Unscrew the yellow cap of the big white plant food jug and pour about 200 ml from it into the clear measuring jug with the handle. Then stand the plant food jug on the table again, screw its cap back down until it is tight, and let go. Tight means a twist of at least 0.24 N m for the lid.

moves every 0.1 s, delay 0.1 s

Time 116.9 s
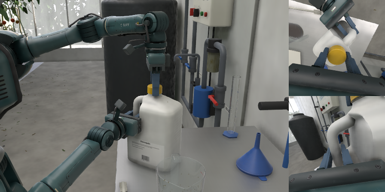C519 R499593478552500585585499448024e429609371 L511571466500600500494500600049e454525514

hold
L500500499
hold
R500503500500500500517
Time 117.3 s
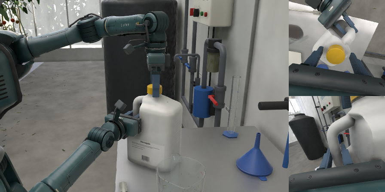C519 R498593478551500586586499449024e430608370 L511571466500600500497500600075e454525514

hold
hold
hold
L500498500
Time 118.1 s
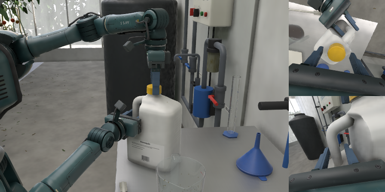C519 R498594478551500586586499449041e430608369 L511568466500600500497500600075e453523513

R489501481 L500458499
R484501472 L500461499
R481500466 L500471500
R480498464 L500482500
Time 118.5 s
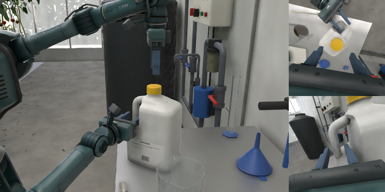C519 R494594470551500586586499449041e425608361 L511551466500600500497500600075e452516507

R481493466e481491465 L500491500
R483488472501500500500e485490471
R488489481e490492480
R493493489e494495488
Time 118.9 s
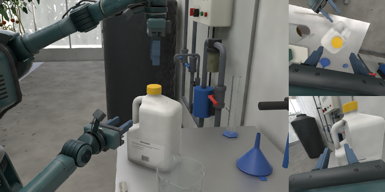C519 R485591455551500586586500449041e417605347 L511545466500600500497500600075e451514504

R497497495e497497494
Re499499498
hold
hold
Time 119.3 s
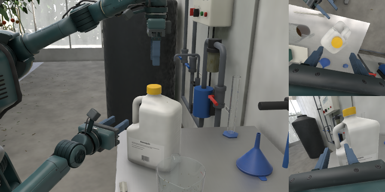C519 R483589452551500586586500449041e415604343 L511546466500600500497500600075e451514504

hold
hold
hold
hold
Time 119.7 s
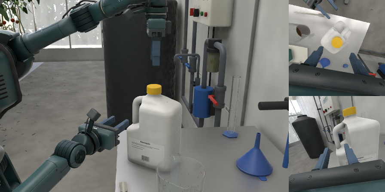C519 R483589452551500586586500449041e415604343 L511546466500600500497500600075e451514505

hold
hold
hold
hold
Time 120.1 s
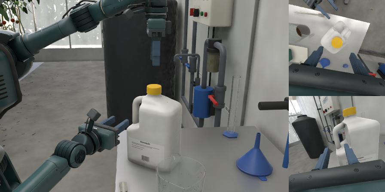C519 R483589452551500586586500449041e415604343 L511546466500600500497500600075e451514505

hold
hold
hold
hold
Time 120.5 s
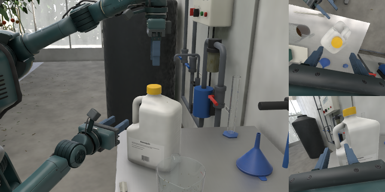C519 R483589452551500586586500449041e415604343 L511546466500600500497500600075e451514505

hold
hold
hold
hold
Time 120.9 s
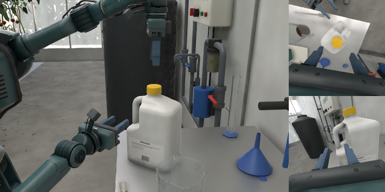C519 R483589452551500586586500449041e415604343 L511546466500600500497500600075e451514505

done
